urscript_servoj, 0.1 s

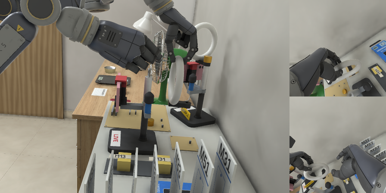R joints 21 53 -33 96 33 -71 76, 633 -71 326, 36 78 -50, 91 -42 0, 23, tips 15 20 125, 15 73 126, 7 44 74, -10 40 66, -21 39 59. L joints 11 100 -80 50 63 -80 51, 696 95 295, 0 0 -100, -98 -21 0, 16, tips 15 -32 124, 23 -63 125, 6 -63 125, -10 -43 56, -22 -42 51. Torso joints 584. Camera 734 -658 453, -15 92 -35, 98 20 9
servoj([0.3690, 0.9283, -0.5719, 1.6832, 0.5692, -1.2456, 1.3283]) # right
rq_move(193) # right
set_thumb([0.015, 0.020, 0.125]) # right
set_index([0.015, 0.073, 0.126]) # right
set_middle([0.007, 0.044, 0.074]) # right
set_ring([-0.010, 0.040, 0.066]) # right
set_little([-0.021, 0.039, 0.059]) # right
servoj([0.1988, 1.7483, -1.3962, 0.8742, 1.0945, -1.4021, 0.8896]) # left
rq_move(213) # left
set_thumb([0.015, -0.032, 0.124]) # left
set_index([0.023, -0.063, 0.125]) # left
set_middle([0.006, -0.063, 0.125]) # left
set_ring([-0.010, -0.043, 0.056]) # left
set_little([-0.022, -0.042, 0.051]) # left
set_torso([0.584])

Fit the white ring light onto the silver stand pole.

set_ring([-0.010, 0.041, 0.066]) # right
set_little([-0.021, 0.039, 0.060]) # right
servoj([0.1712, 1.8244, -1.3483, 0.8781, 1.1109, -1.5034, 0.8969]) # left
rq_move(251) # left
set_thumb([0.016, -0.047, 0.119]) # left
set_index([0.022, -0.055, 0.123]) # left
set_middle([0.006, -0.055, 0.122]) # left
set_ring([-0.011, -0.042, 0.057]) # left
set_little([-0.021, -0.041, 0.052]) # left
